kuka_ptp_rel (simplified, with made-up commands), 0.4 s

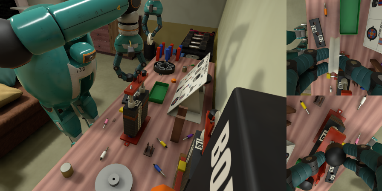R joints 100 55 -62 96 104 -101 -149, 457 -126 351, -1 5 -100, -83 -56 -2, 23, tips 0 -20 145, 12 20 146, -12 20 146. L joints 139 71 -110 102 -52 87 48, 413 214 412, -3 0 -100, 100 -1 -3, 9, tips 0 13 145, 12 -13 146, -12 -13 146. Torso joints 479. Base. Camera 675 -569 623, -28 75 -60, 93 37 4

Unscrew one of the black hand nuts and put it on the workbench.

R: PTP_REL {A1 -1.72, A2 12.30, A3 0.36, A4 12.59, A5 4.09, A6 1.55, A7 23.32}
R: GRIP(8.2)
L: PTP_REL {A1 -0.47, A2 -0.20, A3 -0.15, A4 -0.18, A5 -0.01, A6 -0.22, A7 -0.22}
L: GRIP(0.0)
SET_torso({t1 1.2})
